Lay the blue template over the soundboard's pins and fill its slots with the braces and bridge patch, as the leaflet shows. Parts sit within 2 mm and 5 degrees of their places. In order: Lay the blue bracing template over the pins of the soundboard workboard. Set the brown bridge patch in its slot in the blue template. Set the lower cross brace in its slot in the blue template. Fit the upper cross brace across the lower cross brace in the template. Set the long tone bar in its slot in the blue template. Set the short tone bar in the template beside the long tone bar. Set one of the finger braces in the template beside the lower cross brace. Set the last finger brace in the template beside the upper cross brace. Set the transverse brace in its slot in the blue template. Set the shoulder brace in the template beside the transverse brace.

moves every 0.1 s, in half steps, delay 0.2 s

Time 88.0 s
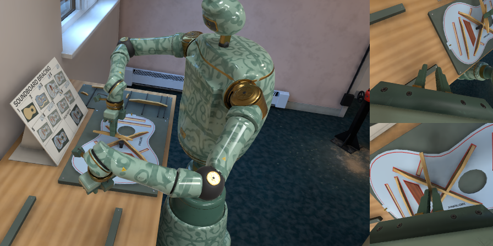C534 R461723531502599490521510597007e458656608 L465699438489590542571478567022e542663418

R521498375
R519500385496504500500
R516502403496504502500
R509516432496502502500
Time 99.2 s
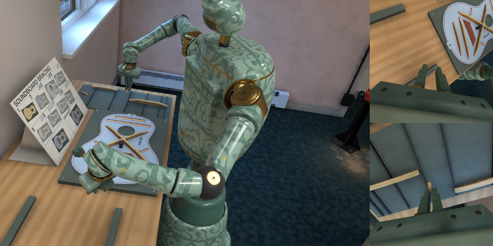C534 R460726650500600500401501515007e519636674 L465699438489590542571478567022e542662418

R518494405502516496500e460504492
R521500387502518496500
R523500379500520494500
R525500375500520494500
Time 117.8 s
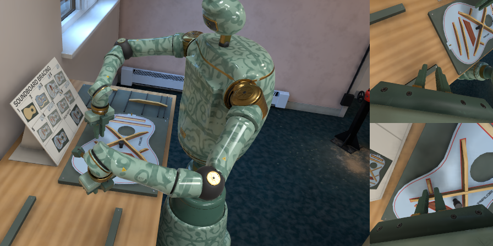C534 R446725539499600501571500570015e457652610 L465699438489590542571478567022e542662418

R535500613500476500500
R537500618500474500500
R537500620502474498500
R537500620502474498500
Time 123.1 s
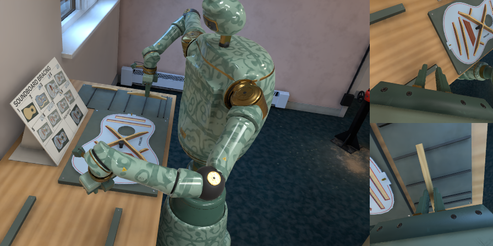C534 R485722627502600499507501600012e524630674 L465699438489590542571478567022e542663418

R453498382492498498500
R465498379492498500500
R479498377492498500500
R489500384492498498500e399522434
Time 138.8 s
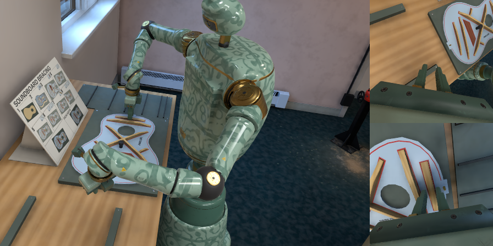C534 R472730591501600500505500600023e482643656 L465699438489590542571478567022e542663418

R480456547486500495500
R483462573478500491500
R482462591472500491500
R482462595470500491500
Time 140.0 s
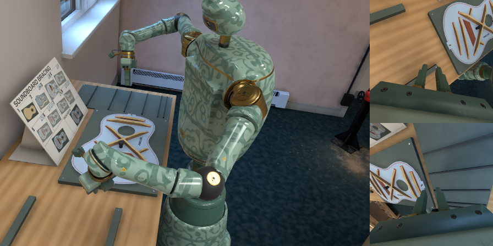C534 R462708625512592462508537593023e518635674 L465699438489590542571478567022e542663418

hold
hold
hold
hold
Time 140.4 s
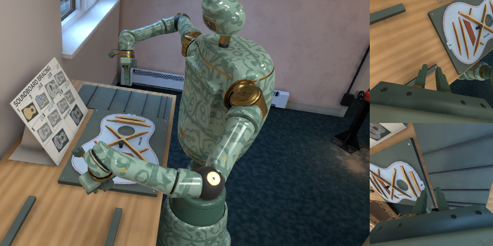C534 R462708625512592463508537593023e518635673 L465699438489590542571478567022e542663418

hold
hold
hold
hold
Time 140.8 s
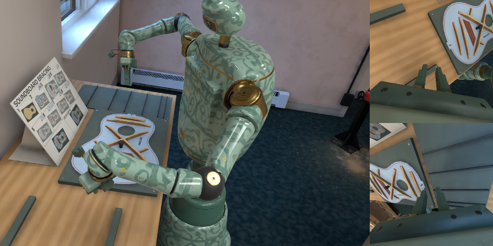C534 R462708625512592463508537593023e518635673 L465699438489590542571478567022e542663418

done
